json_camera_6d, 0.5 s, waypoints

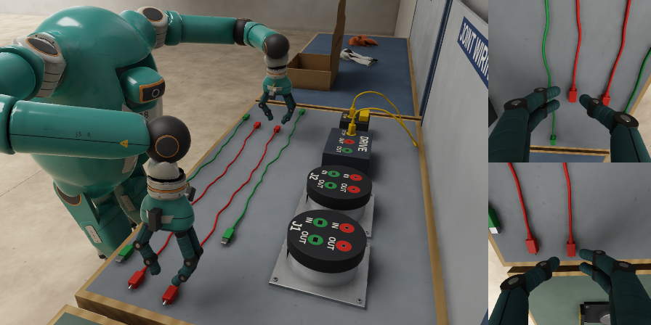R -131 185 645, -6 94 34, 95 16 -27, 29, tips 0 -24 145, 12 22 146, -12 22 146. L 108 -148 1216, 7 78 62, -95 -14 29, 28, tips 0 23 145, 12 -22 147, -12 -22 147. Base. Camera 539, -1 -87 -49
{"right": {"position": [-0.131, 0.185, 0.645], "rotation": [0.310, -0.309, 0.899, 0.949, 0.163, -0.271], "gripper": 0.029, "thumb": [0.000, -0.024, 0.145], "index": [0.012, 0.022, 0.146], "middle": [-0.012, 0.022, 0.146]}, "left": {"position": [0.108, -0.148, 1.216], "rotation": [-0.313, 0.607, -0.730, -0.947, -0.143, 0.287], "gripper": 0.028, "thumb": [0.000, 0.023, 0.145], "index": [0.012, -0.022, 0.147], "middle": [-0.012, -0.022, 0.147]}, "base": [0.000, 0.000, 0.000]}

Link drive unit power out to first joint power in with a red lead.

{"right": {"position": [-0.130, 0.215, 0.659], "rotation": [0.319, -0.298, 0.900, 0.946, 0.166, -0.280], "gripper": 0.029, "thumb": [0.000, -0.023, 0.145], "index": [0.012, 0.022, 0.146], "middle": [-0.012, 0.022, 0.146]}, "left": {"position": [0.110, -0.133, 1.256], "rotation": [-0.320, 0.605, -0.729, -0.945, -0.145, 0.294], "gripper": 0.029, "thumb": [0.000, 0.023, 0.145], "index": [0.012, -0.023, 0.147], "middle": [-0.012, -0.022, 0.147]}, "base": [0.000, 0.000, 0.000]}
